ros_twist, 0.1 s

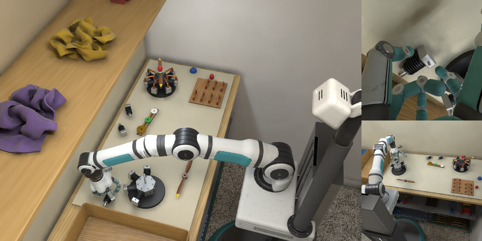R 730 152 51, -15 -11 -98, -99 2 15, 54, tips 0 -35 147, 112 -36 129, 20 28 147, -20 28 146, 20 7 93. Base. Camera 180 900 1487, 19 -65 -74, -96 -28 0

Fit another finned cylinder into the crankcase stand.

twist: {linear: {x: 0.004, y: 0.003, z: -0.035}, angular: {x: 0.00, y: 0.00, z: 0.00}}
gripper: {position: 0.054}
thumb: {thumb_x: 0.000, thumb_y: 0.000, thumb_z: 0.000}
index: {index_x: 0.000, index_y: 0.000, index_z: 0.000}
middle: {middle_x: 0.000, middle_y: 0.000, middle_z: 0.000}
ring: {ring_x: 0.000, ring_y: 0.000, ring_z: 0.000}
little: {little_x: 0.000, little_y: 0.000, little_z: 0.000}
cmd_vel: {linear: {x: 0.000, y: 0.000}, angular: {z: 0.00}}
